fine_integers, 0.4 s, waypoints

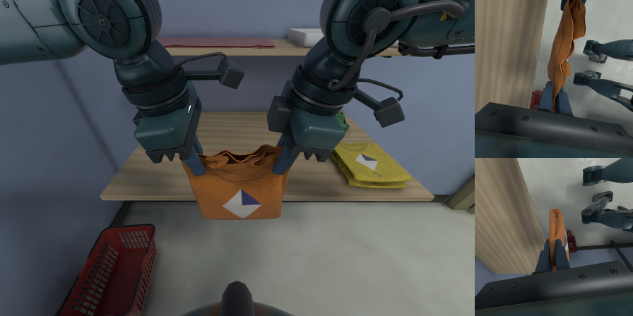R 355 -71 1007, 18 17 -97, -98 0 -18, 8. L 354 66 1006, 17 -18 -97, -98 1 -18, 8. Base. Head 0 38. Camera 115 1 1207, 79 0 -62, 0 -100 0
35544,-7092,100662,-20576,20291,-89,836,35392,6554,100569,21693,-22352,3931,757,0,0,0,-14,6632

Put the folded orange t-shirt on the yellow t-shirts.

35601,-7177,100655,-20575,20301,-64,683,35422,6499,100566,21697,-22357,3902,734,1268,-4745,14,-15,6616
